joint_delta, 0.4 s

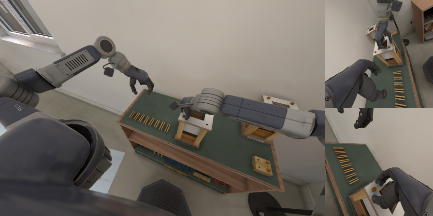R joints 14 96 -95 101 62 -65 65, 459 67 310, 0 0 -100, 86 51 0, 33, tips 15 22 124, 24 70 125, 6 70 125, -10 41 63, -22 39 59. L joints 78 97 -81 93 124 -73 -48, 446 301 383, 0 0 -100, -48 88 0, 50, tips 15 -14 125, 24 -79 126, 6 -79 125, -10 -40 66, -21 -39 59. Torso joints 676. Base. Camera 105 34 753, 59 27 -76, 41 -91 0

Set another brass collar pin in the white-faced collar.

R648531531576541508468497t500502500i500499500m500500500r500500502l500500500 L500502501499501499501501t500500500i500500500m500499500r500500500l500500500 T499 B500500500
